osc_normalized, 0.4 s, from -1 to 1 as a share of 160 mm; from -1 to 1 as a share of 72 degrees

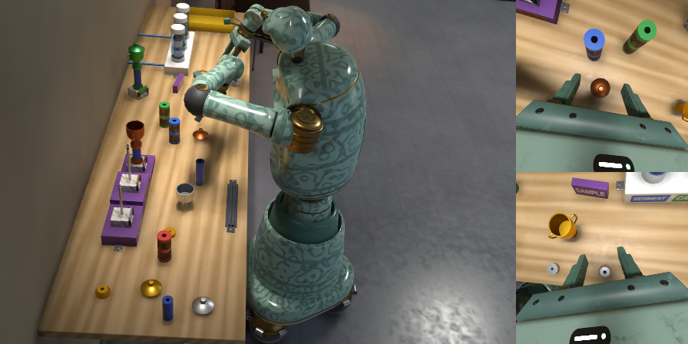R 340 -497 117, 49 13 -86, 26 -97 0, 54. L 423 -105 115, 48 2 -88, 3 -100 -1, 74. Base. Camera 314 1604 1259, -6 -77 -63, -100 0 9

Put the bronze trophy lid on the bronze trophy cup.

[0.000, 0.000, 0.000, 0.000, 0.000, 0.000, 0.01, -0.044, -0.051, -0.282, -0.002, -0.012, -0.024, -0.35, 0.000, 0.000, 0.000]
